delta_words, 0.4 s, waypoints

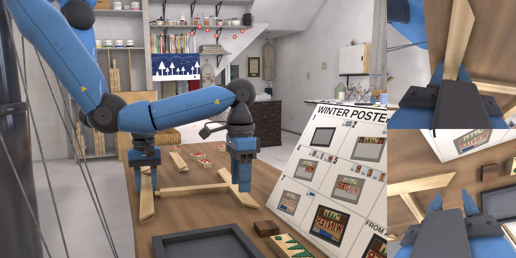R 111 262 731, 0 100 0, 16 0 -99, 50. L -154 323 887, 0 100 0, 99 0 15, 36. Base. Camera 339, -1 16 99, 100 3 0

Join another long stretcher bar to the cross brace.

R right 0 tipaway 0 L right 12 down 1 away 3 tipaway 0 close 10 B500500500
